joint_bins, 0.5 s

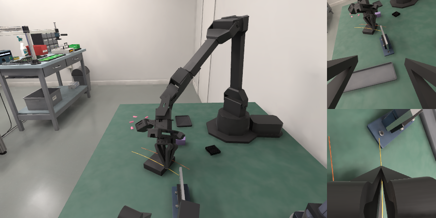R joints 33 7 127 54 38 18, 321 -179 45, 0 59 -81, 45 72 53, 0. L joints 39 -10 121 59 47 78, 284 127 207, 1 -80 -60, -95 18 -25, 66. Camera 278 272 441, 9 -90 -42, -100 -9 -2

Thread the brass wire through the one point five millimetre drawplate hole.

122 156 67 100 199 126 0 128 128 128 128 128 128 255
